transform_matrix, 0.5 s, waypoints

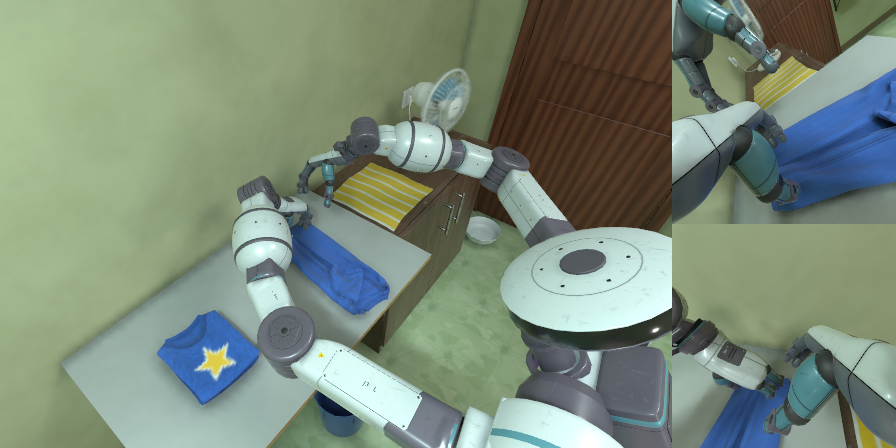R 864 -270 169, 0 47 -88, 97 -22 -12, 98, tips 21 -2 154, 30 117 155, 6 117 155. L 890 -185 59, 5 1 -100, 10 99 1, 72, tips 21 -12 153, 30 -104 155, 6 -104 155. Camera 267 518 970, 40 -61 -69, -84 -54 0
right matrix: 0.248 0.969 -0.004 0.864 0.856 -0.217 0.469 -0.270 0.453 -0.120 -0.883 0.169; gripper: 0.098; thumb: 0.021 -0.002 0.154; index: 0.030 0.117 0.155; middle: 0.006 0.117 0.155
left matrix: -0.993 0.101 0.054 0.890 0.101 0.995 0.009 -0.185 -0.052 0.015 -0.999 0.059; gripper: 0.072; thumb: 0.021 -0.012 0.153; index: 0.030 -0.104 0.155; middle: 0.006 -0.104 0.155

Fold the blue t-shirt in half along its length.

right matrix: -0.024 1.000 0.001 0.873 0.975 0.023 0.219 -0.293 0.219 0.006 -0.976 0.161; middle: 0.006 0.118 0.155
left matrix: -0.993 0.101 0.053 0.891 0.101 0.995 0.009 -0.185 -0.052 0.015 -0.999 0.058; middle: 0.006 -0.105 0.155
